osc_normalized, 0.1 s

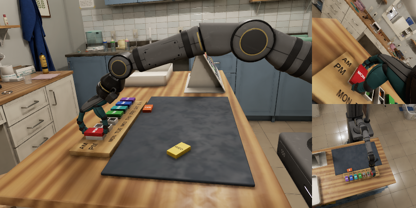R 712 -14 42, 1 -1 -100, 100 -5 1, 52, tips 13 6 105, 20 71 106, 5 71 105. Base. Camera 418 549 332, 17 -92 -34, -99 -16 -6

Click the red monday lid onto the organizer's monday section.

[0.000, 0.000, -0.012, 0.000, 0.000, 0.000, 0.07, 0.000, 0.000, 0.000, 0.000, 0.000, 0.000, 0.000, 0.000, 0.000, 0.000, 0.000, 0.000]
